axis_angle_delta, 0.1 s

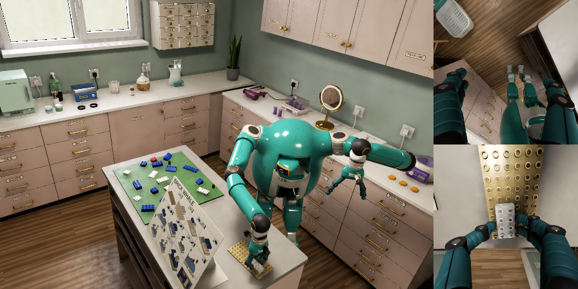R 625 -188 36, -4 4 -100, -69 72 6, 34, tips 0 -26 145, 12 26 147, -12 26 146. L 399 184 267, 0 0 -100, 0 -100 0, 126, tips 0 75 145, 12 -74 147, -12 -74 147. Base. Camera 1511 -339 1105, -86 -4 -50, -8 100 5

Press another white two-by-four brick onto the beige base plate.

right position: -1.0 -0.6 2.5; rotation: 0.00 -0.02 -1.00 2.3; gripper: 7.2; thumb: 0.0 -2.3 0.0; index: 0.0 2.2 0.0; middle: 0.0 2.2 0.0
left position: 0.0 0.0 -0.1; rotation: 0.00 1.00 0.00 0.1
base: 0.0 0.0 0.0
